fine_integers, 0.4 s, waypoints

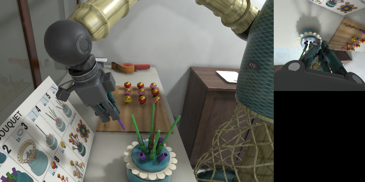R 756 163 1024, -35 -26 -90, -8 -95 31, 7. Base. Camera 778 611 1324, -18 -87 -45, -98 17 6
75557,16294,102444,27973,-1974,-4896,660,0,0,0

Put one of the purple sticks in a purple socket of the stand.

73206,23437,100333,27431,-1929,-5525,0,4,1,1
